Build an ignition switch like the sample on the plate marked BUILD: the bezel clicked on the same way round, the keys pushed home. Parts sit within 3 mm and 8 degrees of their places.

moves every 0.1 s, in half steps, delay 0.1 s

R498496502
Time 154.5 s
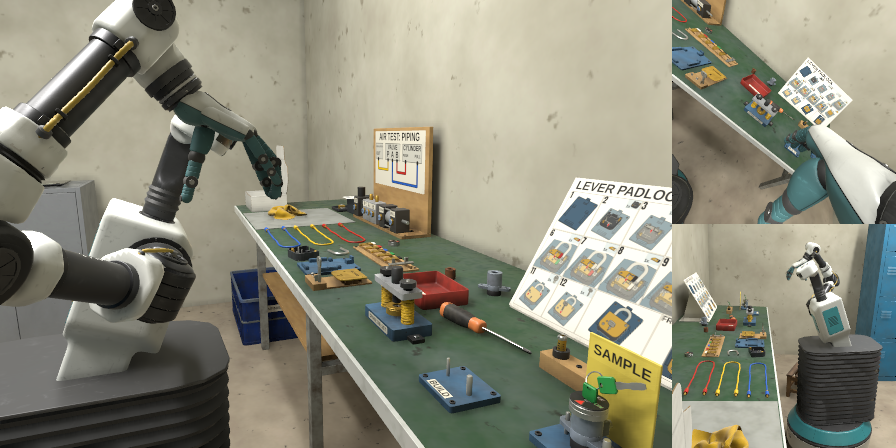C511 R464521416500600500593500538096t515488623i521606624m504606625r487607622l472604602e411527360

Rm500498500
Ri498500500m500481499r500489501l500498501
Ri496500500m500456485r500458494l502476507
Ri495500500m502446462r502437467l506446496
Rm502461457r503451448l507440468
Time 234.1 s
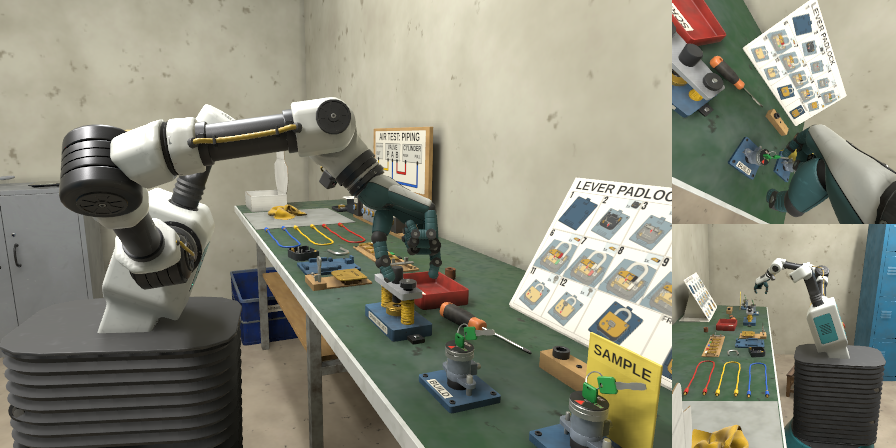C511 R528550412508591460597502524033t515514624i515579625m506544574r490540566l479539559e425512405

hold
hold
hold
hold
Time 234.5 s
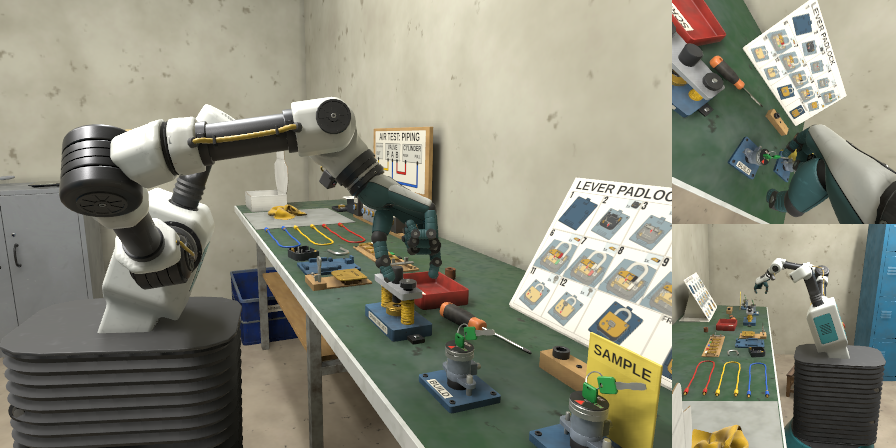C511 R528550412508591460597502524033t515514624i515579625m506544574r490540566l479539559e425512405

hold
hold
hold
hold
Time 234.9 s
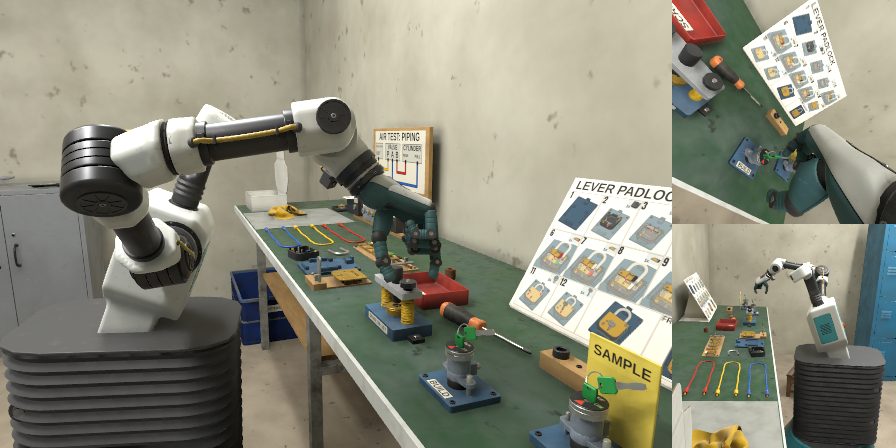C511 R528550412508591460597502524033t515514624i515579625m506544574r490540566l479539559e425512405

done
